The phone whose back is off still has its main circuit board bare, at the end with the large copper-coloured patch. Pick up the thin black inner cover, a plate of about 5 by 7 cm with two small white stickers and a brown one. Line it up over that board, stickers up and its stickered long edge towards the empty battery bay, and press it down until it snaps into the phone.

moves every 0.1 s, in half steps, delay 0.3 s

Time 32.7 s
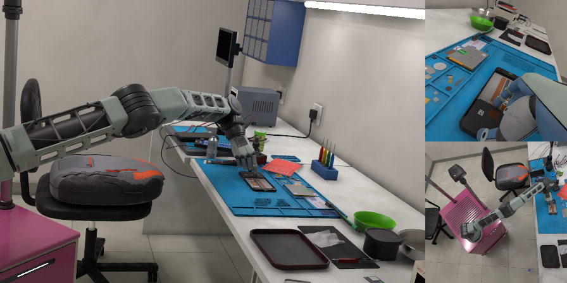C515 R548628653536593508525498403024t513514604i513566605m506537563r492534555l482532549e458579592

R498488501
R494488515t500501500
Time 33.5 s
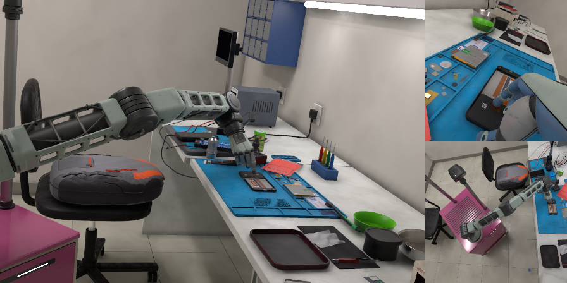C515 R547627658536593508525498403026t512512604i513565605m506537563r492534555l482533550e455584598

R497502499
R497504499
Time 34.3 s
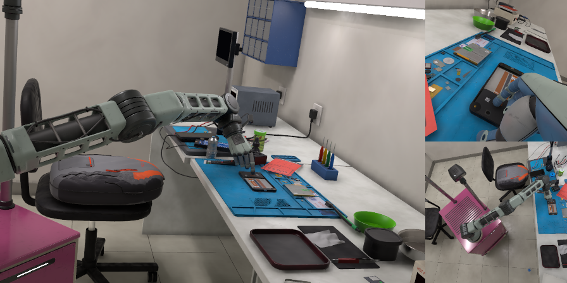C515 R547628659537593507524498403026t512513604i513565605m506537563r492534555l482533550e455585599

R498500501t500496500i498505501
R496484497t500487500i498516500
R489458492t500486500i498521499
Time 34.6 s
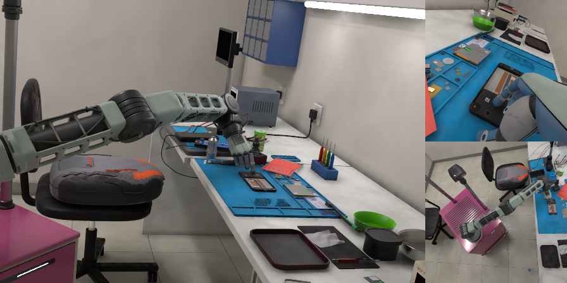C515 R547628659537593507524497403026t512513604i513565605m506537563r492534555l482533550e455585599

R478432485i500512499
R461424474i501502500
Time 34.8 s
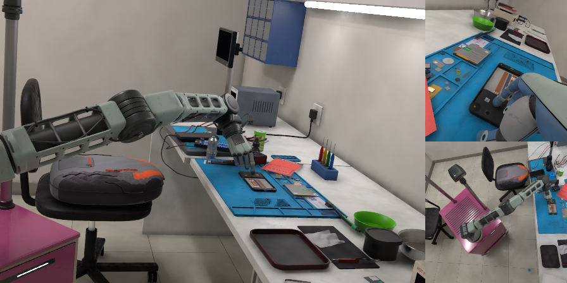C515 R546628659537593507525497403029t512511605i513567606m506537563r492534555l482533550e455584599

R449426464
R447438461i501498500
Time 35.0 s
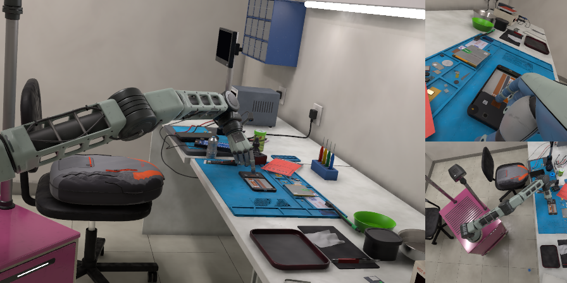C515 R545623658537593507525498403046t512501605i511583605m506537563r492534555l482533550e455578596

R450454466
R461470474i500499500
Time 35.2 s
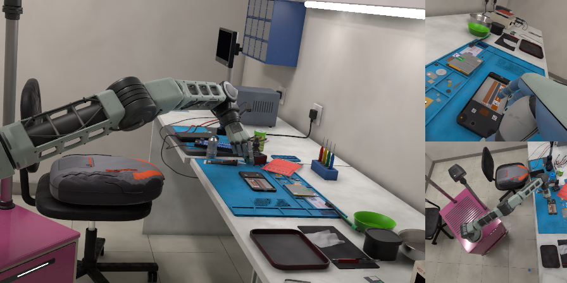C515 R541615654537593508525498403049t512499604i512582605m506537563r492534555l482533550e454567588

R473480483
R486488492
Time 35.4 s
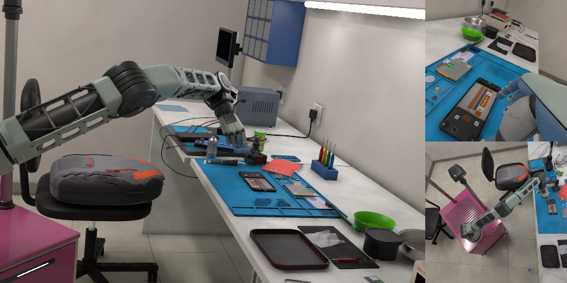C515 R535609650537593508525498403048t512498604i513581605m506537563r492534555l482533550e453559582

hold
R499498498
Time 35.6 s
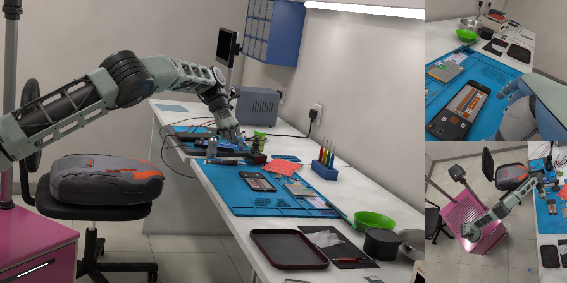C515 R531606648537593508525498403048t512498604i513581605m506537563r492534555l482533550e452555579

hold
hold
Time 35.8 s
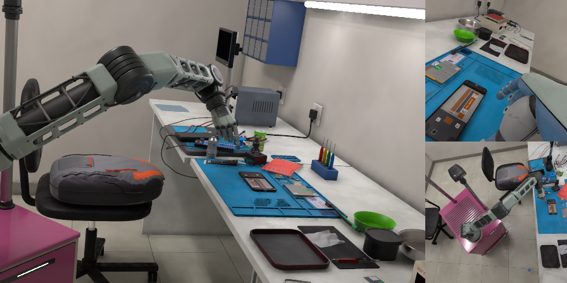C515 R530605647537593508525498403048t512498604i512580605m506537563r492534555l482533550e452555579

R497496499
hold
